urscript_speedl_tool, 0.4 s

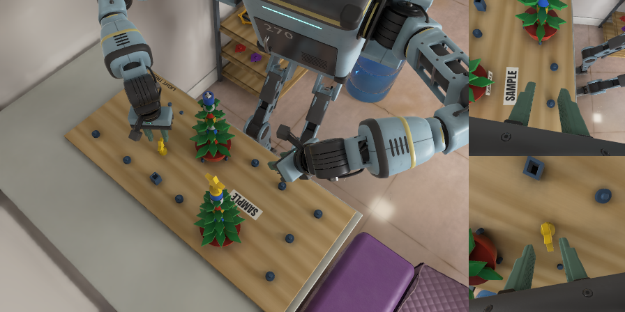R -228 908 593, 1 100 1, -100 1 6, 34. L 107 803 452, -38 82 43, 77 1 64, 32. Base. Camera 1007, 0 86 50, 100 1 0

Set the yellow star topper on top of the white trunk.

speedl(in_tool([0.000, 0.000, 0.010, 0.00, -0.01, 0.02]), a=5) # right
rq_move(176) # right
speedl(in_tool([0.000, 0.000, 0.000, 0.00, 0.00, 0.00]), a=5) # left
rq_move(181) # left
set_base([0.000, 0.000, 0.000])
